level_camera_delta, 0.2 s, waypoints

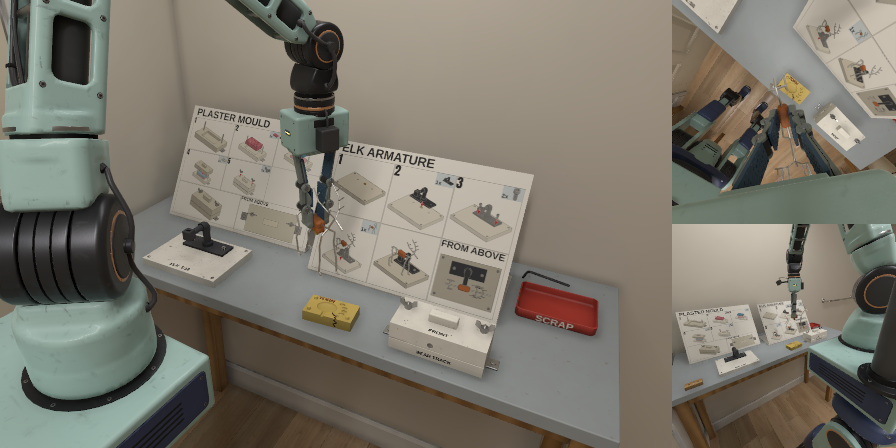R -28 398 770, 1 100 0, 85 -1 52, 17. Camera 636, 1 48 88, 100 -2 0

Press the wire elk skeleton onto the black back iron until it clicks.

R449507514500490501483
